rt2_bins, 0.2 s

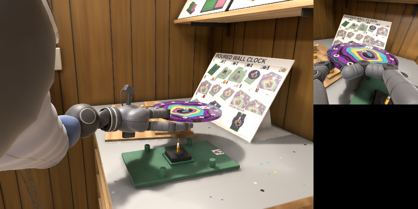R 621 -168 113, 92 35 -16, 37 -92 11, 81, tips 0 -81 174, 15 -26 119, -15 71 178. Camera 385 -804 337, 29 92 -27, 95 -30 0

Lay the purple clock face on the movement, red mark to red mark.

0 125 97 128 129 127 124 118 128 128 128 128 128 128 128 128 128
